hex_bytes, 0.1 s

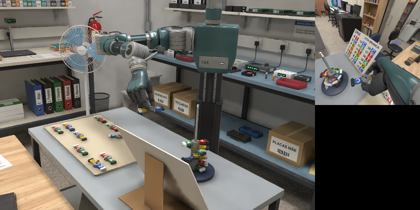R -17 379 1060, 39 91 -14, -32 -1 -95, 13, tips 15 26 124, 15 67 125, 6 43 69, -10 41 61, -21 40 56. Base. Camera 1457, 1 33 94, 100 -2 0

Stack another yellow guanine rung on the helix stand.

8E58307A68B180B683FFF800800800800800800800800800800800800800800800800800800
